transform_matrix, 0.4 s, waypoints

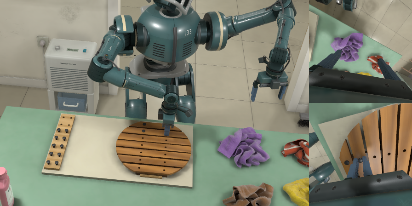R 408 -65 835, 0 0 -100, 97 -24 0, 14. L 438 338 1018, 0 0 -100, 0 100 0, 110. Base. Camera 1766 -457 2218, -73 18 -66, 18 98 6
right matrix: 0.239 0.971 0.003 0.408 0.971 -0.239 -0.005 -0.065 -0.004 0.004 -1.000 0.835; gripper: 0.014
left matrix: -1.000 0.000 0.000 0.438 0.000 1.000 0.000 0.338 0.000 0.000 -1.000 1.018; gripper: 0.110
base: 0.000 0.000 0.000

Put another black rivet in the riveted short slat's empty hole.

right matrix: 0.239 0.971 0.003 0.409 0.971 -0.239 -0.005 -0.066 -0.004 0.004 -1.000 0.835; gripper: 0.027
left matrix: -1.000 0.000 0.000 0.437 0.000 1.000 0.000 0.338 0.000 0.000 -1.000 1.018
